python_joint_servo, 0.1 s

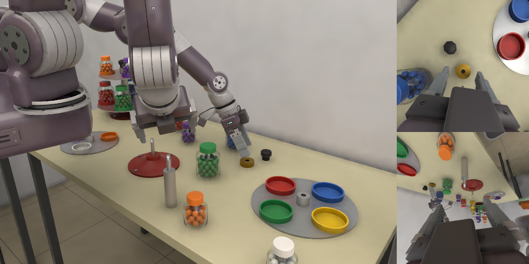R joints 58 11 36 131 63 44 -9, 260 -245 235, 37 57 -73, -90 41 -14, 94. L joints -28 73 25 36 17 24 -31, 591 -127 57, 30 -29 -91, -71 -70 -1, 64. Torso joints 825. Base. Camera -46 -817 493, 52 77 -38, 83 -56 -2
right.servo_j([1.007, 0.191, 0.621, 2.290, 1.106, 0.768, -0.151])
right.gripper.move(0.094)
left.servo_j([-0.494, 1.267, 0.428, 0.632, 0.289, 0.413, -0.538])
left.gripper.move(0.064)
torso.move(0.825)
base.move(0.000, 0.000, 0.000)

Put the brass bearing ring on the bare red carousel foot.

left.servo_j([-0.495, 1.287, 0.420, 0.620, 0.289, 0.412, -0.536])
